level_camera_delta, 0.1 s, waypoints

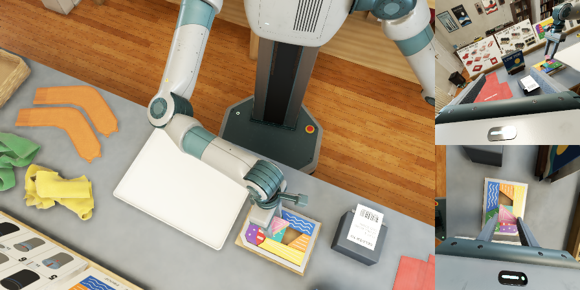R 112 1001 231, 16 97 -16, -46 -7 -88, 53. L 551 774 313, -57 33 -75, -74 19 65, 128. Base. Camera 1115, -4 90 43, 100 4 0

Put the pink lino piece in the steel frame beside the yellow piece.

R552533481518495519494 L499500500500500500500 B500500500
